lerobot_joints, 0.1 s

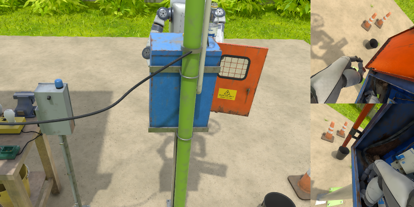R joints 26 22 -53 59 74 -33 -57, 434 -60 998, 5 5 -100, 49 87 7, 0, tips 18 36 106, 19 53 107, 6 44 66, -10 41 59, -22 41 54. L joints 50 0 -114 102 28 -115 -91, 307 16 1147, 89 5 -45, 39 -61 69, 0, tips 33 -78 94, 29 -110 121, 6 -40 64, -10 -37 59, -22 -38 55. Torso joints 938. Camera 1777 -324 2029, -82 5 -57, 4 100 3
{"right_j1.pos": 25.9, "right_j2.pos": 21.8, "right_j3.pos": -53.3, "right_j4.pos": 59.2, "right_j5.pos": 73.8, "right_j6.pos": -32.7, "right_j7.pos": -56.8, "right_grip.pos": 0, "right_thumb_x.pos": 17.8, "right_thumb_y.pos": 36.2, "right_thumb_z.pos": 105.6, "right_index_x.pos": 19.1, "right_index_y.pos": 52.9, "right_index_z.pos": 106.5, "right_middle_x.pos": 6.3, "right_middle_y.pos": 43.8, "right_middle_z.pos": 66.1, "right_ring_x.pos": -10.3, "right_ring_y.pos": 41.1, "right_ring_z.pos": 59.1, "right_little_x.pos": -21.7, "right_little_y.pos": 40.6, "right_little_z.pos": 53.8, "left_j1.pos": 50.3, "left_j2.pos": 0.3, "left_j3.pos": -113.9, "left_j4.pos": 101.9, "left_j5.pos": 28.3, "left_j6.pos": -114.8, "left_j7.pos": -91.1, "left_grip.pos": 0, "left_thumb_x.pos": 32.8, "left_thumb_y.pos": -77.7, "left_thumb_z.pos": 94.4, "left_index_x.pos": 28.7, "left_index_y.pos": -110.3, "left_index_z.pos": 121.0, "left_middle_x.pos": 5.8, "left_middle_y.pos": -39.8, "left_middle_z.pos": 64.1, "left_ring_x.pos": -10.0, "left_ring_y.pos": -37.4, "left_ring_z.pos": 58.7, "left_little_x.pos": -22.2, "left_little_y.pos": -37.5, "left_little_z.pos": 54.6, "t1.pos": 937.6}

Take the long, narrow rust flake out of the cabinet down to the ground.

{"right_j1.pos": 25.8, "right_j2.pos": 22.4, "right_j3.pos": -53.4, "right_j4.pos": 60.4, "right_j5.pos": 73.0, "right_j6.pos": -32.9, "right_j7.pos": -55.6, "right_grip.pos": 0, "right_thumb_x.pos": 17.8, "right_thumb_y.pos": 35.2, "right_thumb_z.pos": 106.6, "right_index_x.pos": 19.2, "right_index_y.pos": 56.9, "right_index_z.pos": 107.5, "right_middle_x.pos": 6.3, "right_middle_y.pos": 43.8, "right_middle_z.pos": 68.1, "right_ring_x.pos": -10.3, "right_ring_y.pos": 41.1, "right_ring_z.pos": 61.1, "right_little_x.pos": -21.7, "right_little_y.pos": 40.6, "right_little_z.pos": 55.8, "left_j1.pos": 50.3, "left_j2.pos": 0.3, "left_j3.pos": -113.9, "left_j4.pos": 101.9, "left_j5.pos": 28.3, "left_j6.pos": -114.8, "left_j7.pos": -91.1, "left_grip.pos": 0, "left_thumb_x.pos": 32.9, "left_thumb_y.pos": -77.8, "left_thumb_z.pos": 94.2, "left_index_x.pos": 28.6, "left_index_y.pos": -110.3, "left_index_z.pos": 121.0, "left_middle_x.pos": 5.8, "left_middle_y.pos": -39.8, "left_middle_z.pos": 64.1, "left_ring_x.pos": -10.0, "left_ring_y.pos": -37.5, "left_ring_z.pos": 58.6, "left_little_x.pos": -21.9, "left_little_y.pos": -37.1, "left_little_z.pos": 54.1, "t1.pos": 937.5}
